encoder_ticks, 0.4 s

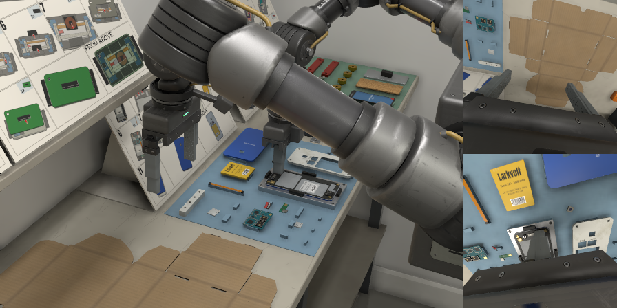R joints 103 31 -123 108 -62 2 -17, 494 -244 31, 0 0 -100, 4 -100 0, 0. L joints 120 17 -114 96 -73 27 167, 536 147 215, 0 0 -100, 0 100 0, 110. Torso joints 703. Base. Camera 17 1048 823, 36 -79 -49, -90 -43 4
3215,2402,653,3281,1345,2075,1850,0,3412,2239,754,3141,1222,2354,3953,110,703,0,0,2048

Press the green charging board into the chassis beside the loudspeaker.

3240,2336,687,3359,1326,2078,1996,10,3413,2241,753,3141,1222,2355,3951,110,702,0,0,2048
